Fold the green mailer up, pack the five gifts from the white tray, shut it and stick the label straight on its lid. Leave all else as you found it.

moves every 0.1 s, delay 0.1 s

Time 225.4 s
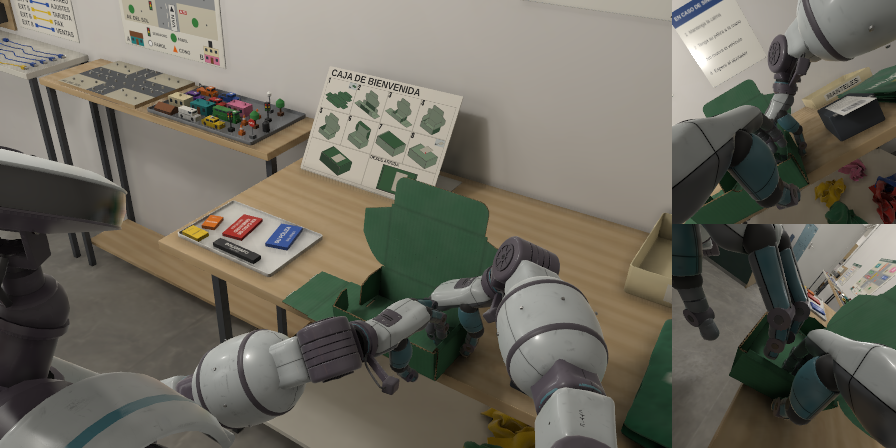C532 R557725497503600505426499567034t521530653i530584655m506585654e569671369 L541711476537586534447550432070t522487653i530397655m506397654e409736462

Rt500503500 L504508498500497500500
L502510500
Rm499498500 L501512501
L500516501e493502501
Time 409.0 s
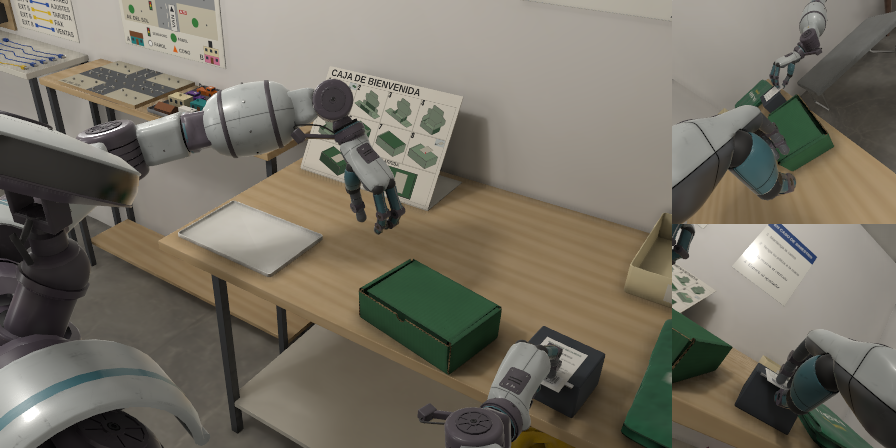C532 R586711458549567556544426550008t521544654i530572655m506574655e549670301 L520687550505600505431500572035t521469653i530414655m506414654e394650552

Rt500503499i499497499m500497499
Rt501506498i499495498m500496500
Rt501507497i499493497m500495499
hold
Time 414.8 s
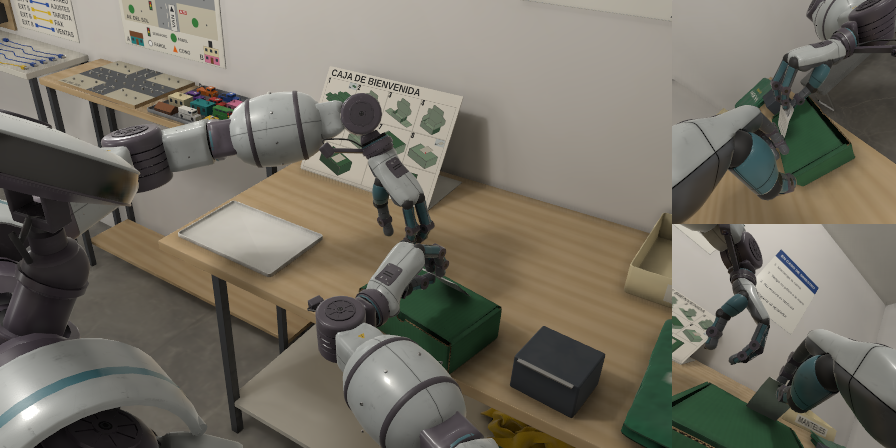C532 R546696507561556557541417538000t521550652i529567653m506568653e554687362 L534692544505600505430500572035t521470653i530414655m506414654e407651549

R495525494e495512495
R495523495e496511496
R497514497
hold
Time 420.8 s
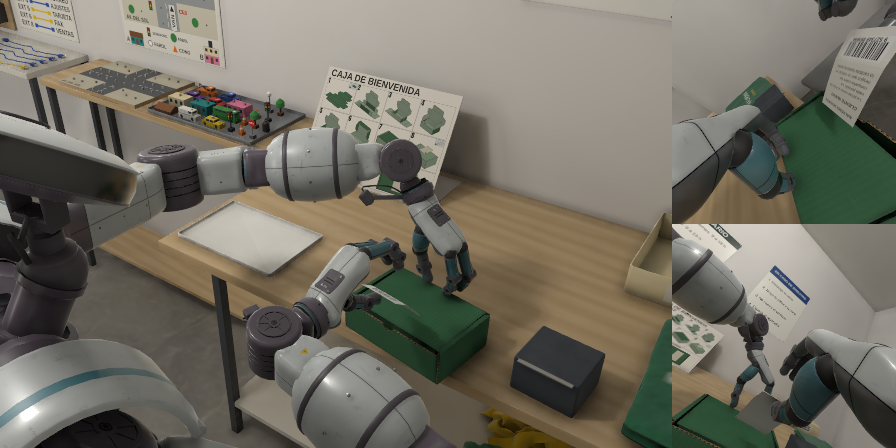C532 R522680485561556557541417538048t521524653i530593654m506594655e554686358 L553706522505600505430500572033t521468653i530416654m506415654e424658542

Rt500501500m500499500 L496493504
R506502507t500503500i500497500m500496500 L485485508
R514504515i500498500m500499500 L471480513500499500500i500499500m500499500e471488512
R520505520500499500500t501510498i500494499m500497499e503494500 L462481517
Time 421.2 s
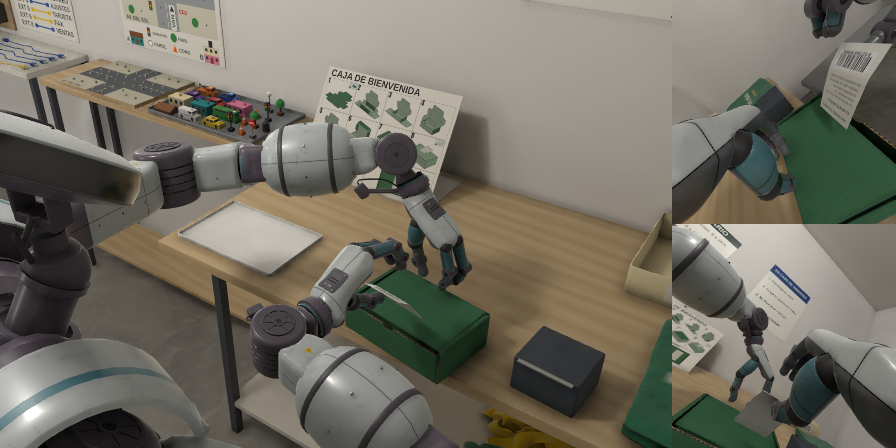C532 R525681488561556556541417538044t521526653i530591654m506591655e554686358 L547701526505600505430500571034t521469653i530415654m506415654e417656545

R522506522t501517496i500490498m500496498e503493500 L460482518500499500500
R523506522500499500500e502494501 L461482518
R523507522t501516496i500490498m500495499e501497502 L461483518
R523506522500499500500t501505499i500497500m500498500e501497503 L470487513
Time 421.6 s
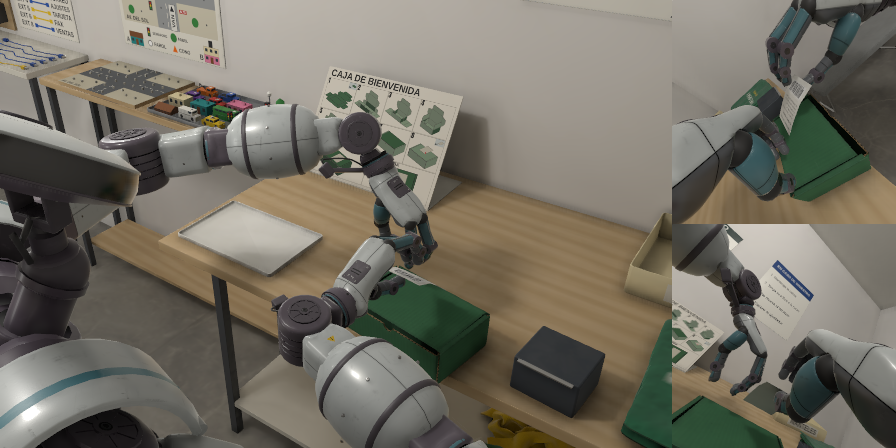C532 R535683497560556557541417539020t522543649i530580652m506587653e555684359 L530694534505600506429500571035t521469653i530415654m506414654e401652550

R522506522t501505499i500497500m500498500e501497504 L486494506499499501500
R517504516500499500500t500503499i500498499 L498499501
R509502507t501510497i500491498m500492499 L502501500
R503501501t500510498i500491498m500491499
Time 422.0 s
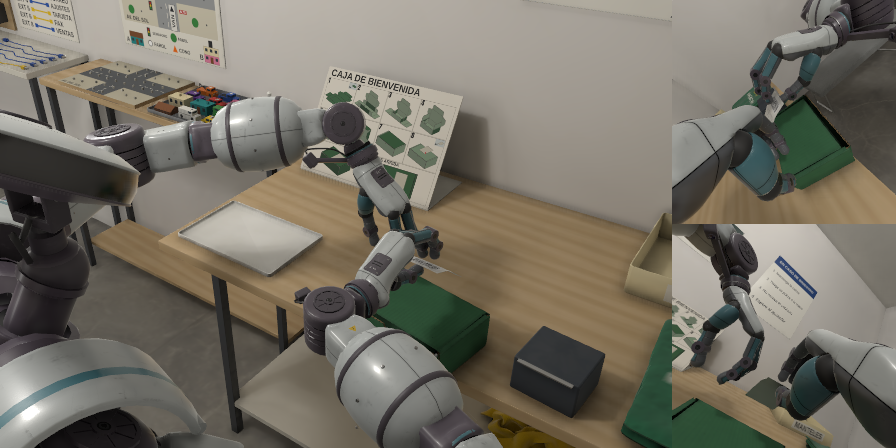C532 R542685503560556557540417539010t523550648i530576651m506584653e556683361 L527692535505600505429500570035t521469653i530415654m506414654e398651551

Ri500493499
R499500500t500506499i500494499m500495499
Ri500494499m500496500
Rt500503500i500495499
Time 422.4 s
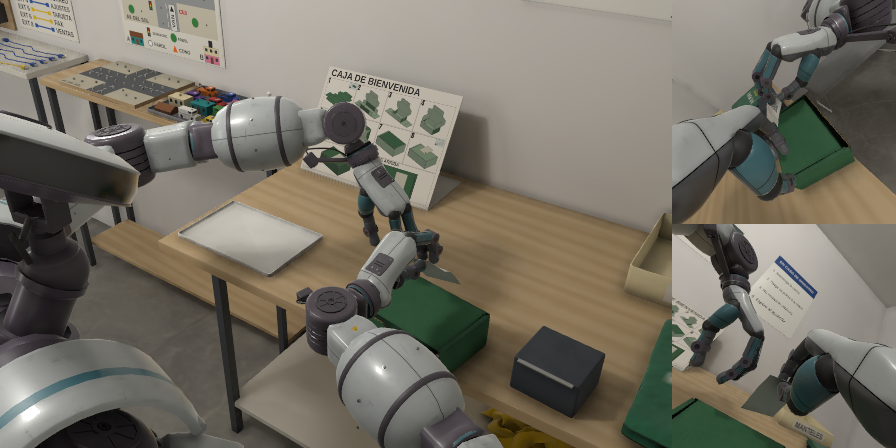C532 R541685503560556558540417539000t523555648i530571652m506576652e555683361 L527692535505600505429500570035t521469653i530415654m506414654e398651551

R499500499t500501501i500497500m500498501
Rt499498502i500499501
Rt499496502i500500501m500500501
Rt499495502
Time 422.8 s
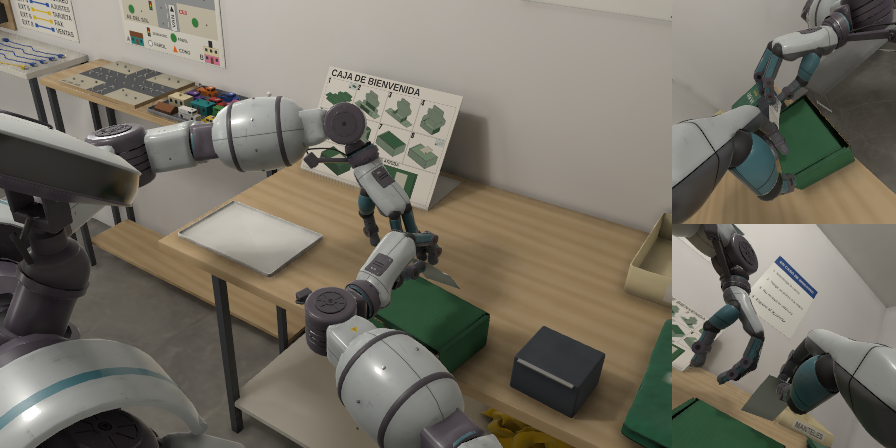C532 R541685503560556558540417539000t523553650i530570653m506574653e555683360 L527692535505600505429500570035t521469653i530415654m506414654e398651551

Rt499494502i500502501m500500501
Rt499486503i500506502m500502501
Rt499485503i500507502m500503501
Rt499486502
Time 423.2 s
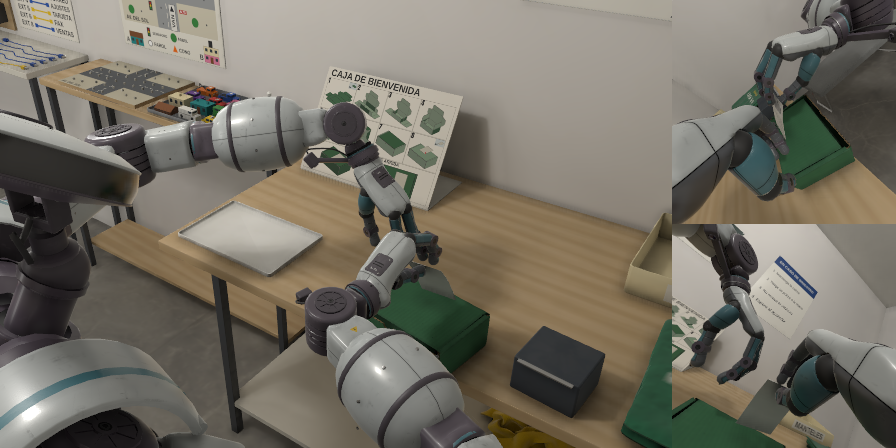C532 R541685503560556558540417539015t521540653i530576655m506576654e555683360 L527692535505600505429500570035t521469653i530415654m506414654e398651551

Rt500491501i500502500
hold
Rt500499501
Rt500501500
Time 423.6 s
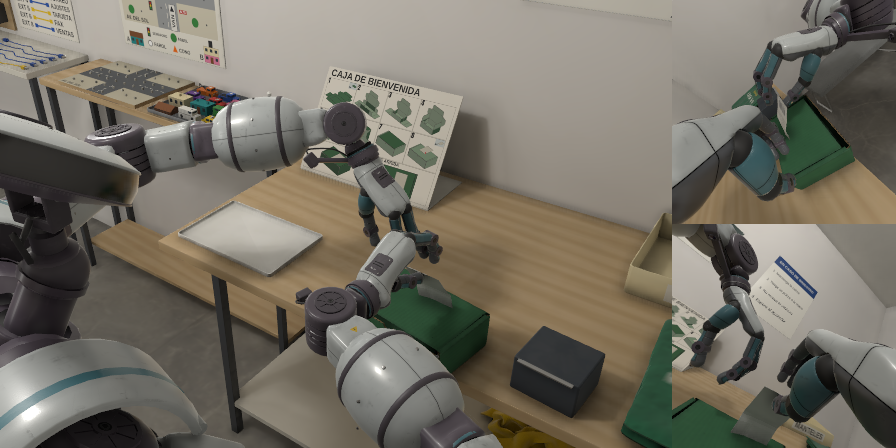C532 R541685503560556558540417539025t521532654i530577655m506578655e555683360 L527692535505600505429500570035t521469653i530415654m506414654e398651551

Rt500503500
Rt500504499
Rt500504500
Rt500504499
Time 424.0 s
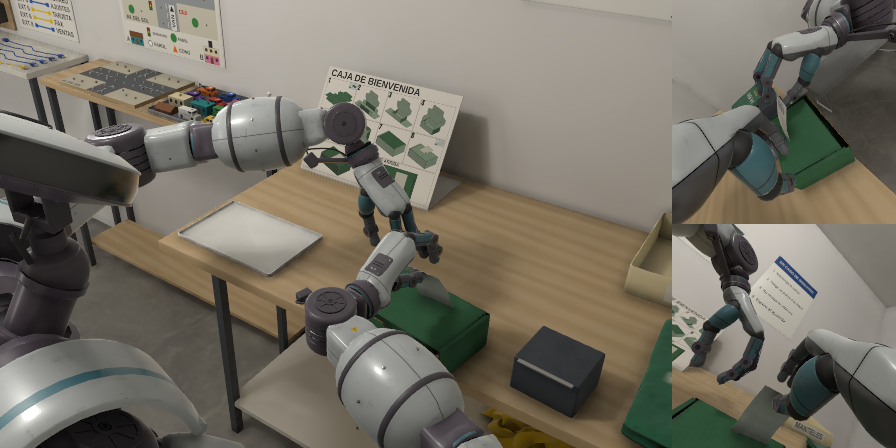C532 R541685503560556558540417539021t521536654i530577655m506578655e555683360 L527692535505600505429500570035t521469653i530415654m506414654e398651551

hold
Rt500503499
hold
hold
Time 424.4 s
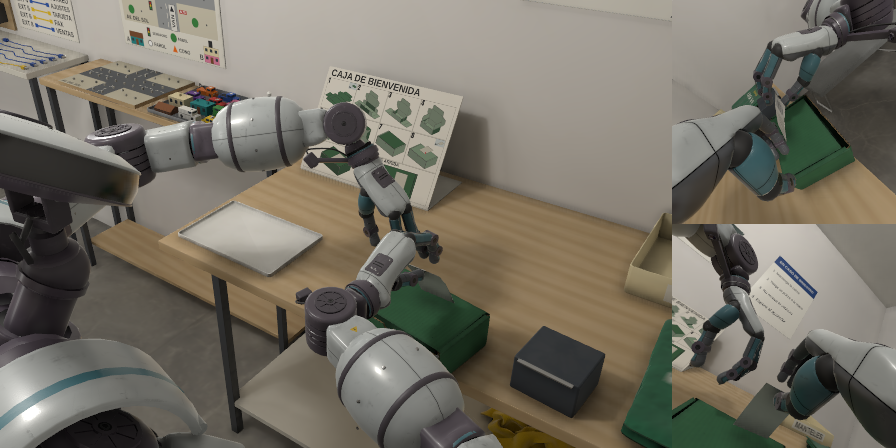C532 R541685503560556558540417539018t521539653i530577655m506578655e555683360 L527692535505600505429500570035t521469653i530415654m506414654e398651551

hold
hold
hold
R504500504502504500500t500500501
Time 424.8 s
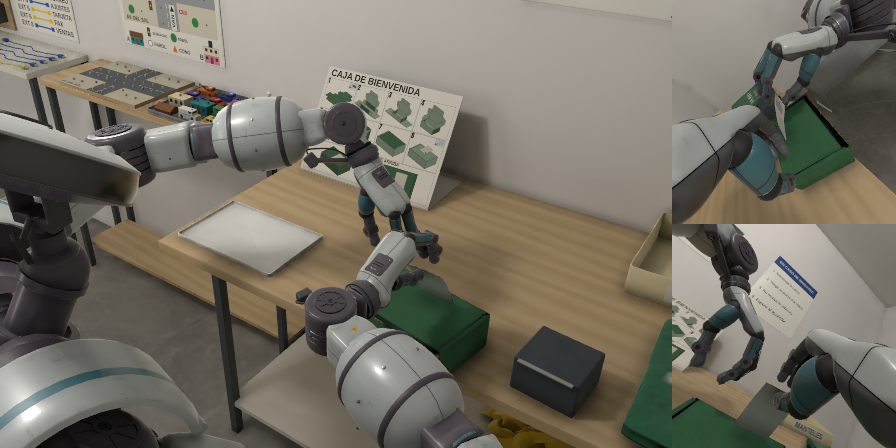C532 R541685503560556558540417539018t521539653i530577655m506578655e555683360 L527692535505600505429500570035t521469653i530415654m506414654e398651551

R507502508504508501500t500499501
R504506506504507500500
R499510501503503498500e496508505
R495512494502501497500e497506498
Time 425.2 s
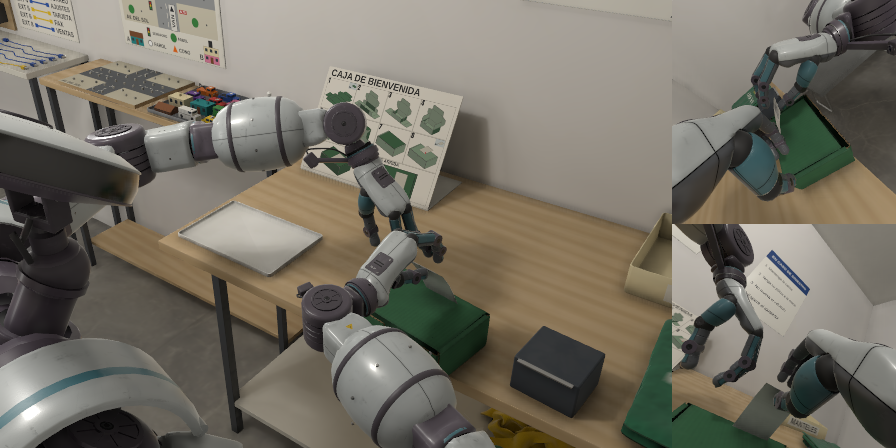C532 R543687505564553555542415532019t521538654i530577655m506578655e553687365 L527692535504600505429500570035t521469653i530415654m506414654e398651551

R493512491502501497500e497508496
R492514491502500498500e496510495
R492515493501500498500t500500499e496510495
R493515493501500499500e496509495
